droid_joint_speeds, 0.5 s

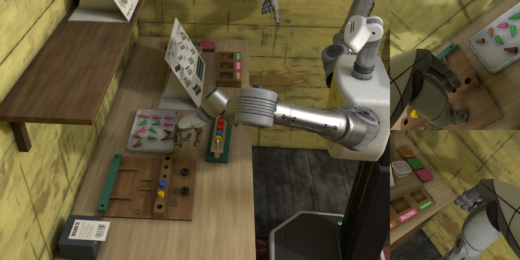R joints 72 134 -57 111 -93 86 -115, 347 -609 332, 0 0 -100, 42 -91 0, 104, tips 9 -10 133, 25 112 135, 7 113 135, -11 113 131. L joints 112 51 -118 123 54 -56 113, 635 92 127, 0 -1 -100, -100 -6 0, 40, tips 14 -23 134, 25 -78 136, 7 -79 135, -11 -43 71. Torso joints 639. Base. Camera 447 1370 1189, 10 -78 -61, -99 -12 0

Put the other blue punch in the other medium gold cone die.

[0.00, 0.00, 0.00, 0.00, 0.00, 0.00, 0.00, 0.00, 0.000, 0.000, 0.000, 0.000, 0.000, 0.000, 0.000, 0.000, 0.000, 0.000, 0.000, 0.000, -0.10, 0.28, -0.15, -0.26, -0.03, 0.32, -0.40, 0.62, 0.000, 0.000, 0.000, 0.000, 0.000, 0.000, 0.000, 0.000, 0.000, 0.000, 0.000, 0.000, -0.001, 0.000, 0.000, 0.000]
